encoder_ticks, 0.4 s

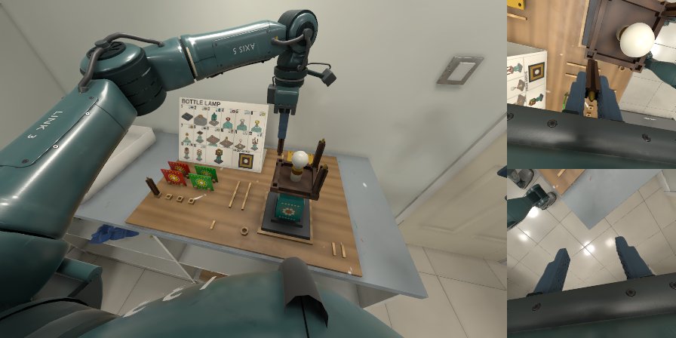R joints 107 73 -79 108 -75 114 -23, 379 -361 364, 0 1 -100, 88 -47 0, 63. L joints 105 10 -89 67 -78 99 -32, 520 24 331, 0 0 -100, -100 1 0, 15. Torso joints 414. Base. Head 12 43. Camera 110 17 567, 72 15 -68, 21 -98 0
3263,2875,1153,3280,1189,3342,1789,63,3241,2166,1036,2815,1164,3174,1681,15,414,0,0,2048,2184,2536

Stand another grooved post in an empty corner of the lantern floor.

3263,2875,1153,3280,1190,3342,1789,63,3233,2162,1033,2817,1159,3165,1685,0,414,0,0,2048,2184,2536
